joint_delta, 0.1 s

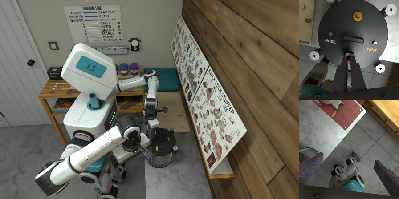R joints 162 51 -126 89 -49 115 -101, 359 -338 1294, 0 0 -100, -72 -70 0, 128. L joints 107 13 -85 98 -72 97 -63, 380 -2 1092, 0 0 -100, 51 -86 0, 8. Torso joints 395. Base. Camera 481 -702 1997, -11 75 -66, 99 15 -1

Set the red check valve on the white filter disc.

L498500499502498498501492 B500500500
